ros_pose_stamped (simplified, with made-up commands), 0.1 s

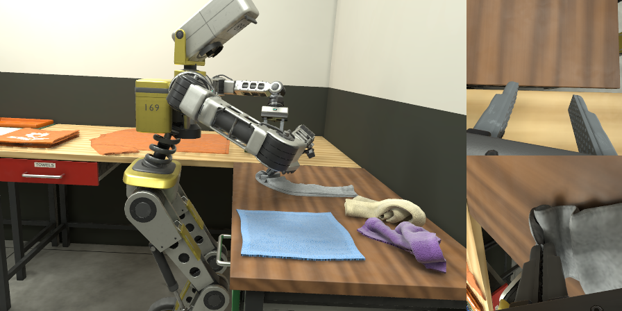R 330 18 836, -35 60 -72, 37 -62 -70, 1. L 368 291 919, -10 -46 -88, -98 22 0, 55. Base. Camera 135 -1266 1184, 5 97 -22, 100 -4 5
right_pose: {position: {x: 0.3296, y: 0.0180, z: 0.8358}, orientation: {x: -0.894, y: -0.244, z: 0.098, w: 0.362}}
right_gripper: {position: 0.0012}
left_pose: {position: {x: 0.3680, y: 0.2912, z: 0.9188}, orientation: {x: 0.605, y: -0.759, z: 0.152, w: 0.188}}
left_gripper: {position: 0.0552}
base: {forward: 0.0000, left: 0.0000, turn_left: 0.000}

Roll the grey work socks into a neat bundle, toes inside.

right_pose: {position: {x: 0.3292, y: 0.0207, z: 0.8402}, orientation: {x: -0.904, y: -0.246, z: 0.091, w: 0.337}}
right_gripper: {position: 0.0002}
base: {forward: -0.0001, left: 0.0000, turn_left: 0.000}
